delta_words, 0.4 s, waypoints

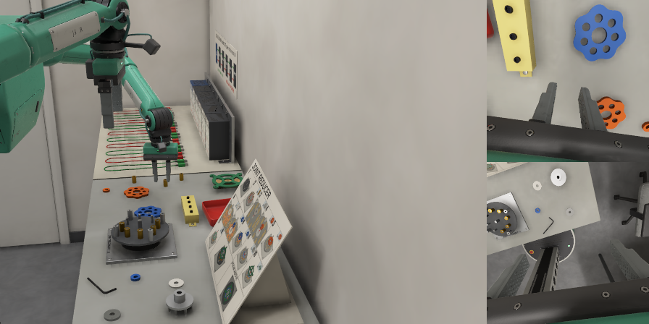R -268 333 1112, 0 100 0, 6 0 -100, 110. L -268 743 1726, 0 100 0, -100 0 -2, 30. Base. Camera 843, 0 37 93, 100 -1 0

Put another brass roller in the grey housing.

R away 1 L left 14 down 43 away 155 ccw 10 B500500500
